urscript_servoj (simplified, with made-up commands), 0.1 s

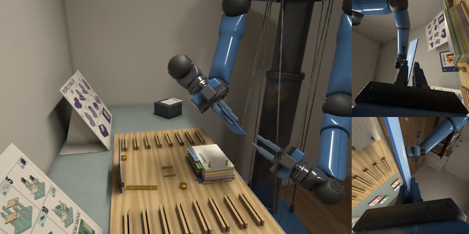R joints 4 18 104 57 -106 -11, 535 -66 237, 8 80 -59, -57 52 63, 7. L joints -1 16 50 110 -103 -54, 471 5 156, -9 -91 40, 51 -38 -77, 16. Torso joints 707. Base. Camera 1171 103 489, -82 -45 -36, -49 87 1
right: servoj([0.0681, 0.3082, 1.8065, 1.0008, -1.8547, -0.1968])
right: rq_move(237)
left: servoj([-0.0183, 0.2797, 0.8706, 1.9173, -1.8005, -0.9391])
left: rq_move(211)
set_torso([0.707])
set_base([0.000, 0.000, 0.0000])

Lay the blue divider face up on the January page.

right: servoj([0.0507, 0.4185, 1.6090, 1.1052, -1.8087, -0.1856])
right: rq_move(255)
left: servoj([-0.0514, 0.2795, 0.9046, 1.9317, -1.7756, -0.9319])
set_base([0.000, 0.000, -0.0001])
